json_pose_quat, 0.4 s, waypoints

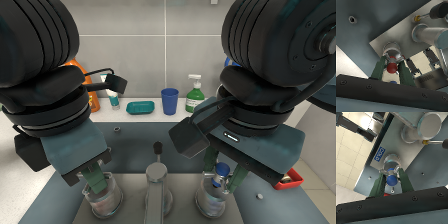R 349 -87 140, 0 1 -100, 71 70 1, 31. L 348 124 140, 0 0 -100, -70 -71 0, 31. Base. Camera 221 0 359, 82 0 -58, 0 -100 0
{"right": {"position": [0.349, -0.087, 0.140], "rotation": [0.000, -0.385, -0.923, -0.004], "gripper": 0.031}, "left": {"position": [0.348, 0.124, 0.140], "rotation": [0.001, -0.925, 0.381, -0.002], "gripper": 0.031}, "base": [0.000, 0.000, 0.000]}

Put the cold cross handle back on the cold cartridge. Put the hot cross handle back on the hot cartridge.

{"right": {"position": [0.349, -0.087, 0.129], "gripper": 0.021}, "left": {"position": [0.347, 0.124, 0.129], "gripper": 0.021}}
